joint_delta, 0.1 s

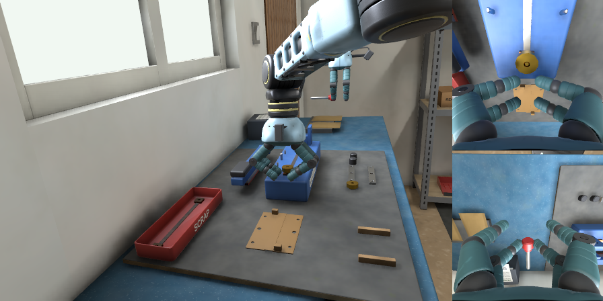R joints 123 36 -127 101 -66 71 128, 483 -162 164, 0 0 -100, -24 97 0, 57, tips 19 -37 131, 19 37 131, -19 16 131, -19 -16 131. L joints 101 58 -116 105 -94 79 -121, 462 307 64, -3 14 -99, -97 -23 0, 18, tips 19 17 109, 19 -17 109, -19 -17 109, -19 17 109. Torso joints 683. Base. Camera 195 865 336, 56 -77 -30, -82 -56 -10

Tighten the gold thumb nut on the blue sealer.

R500500500501500500500501t500500500i500500500m500483493r500517493 L502500501501501502500501t500500500i500500500m500500500r500500500 B500500500
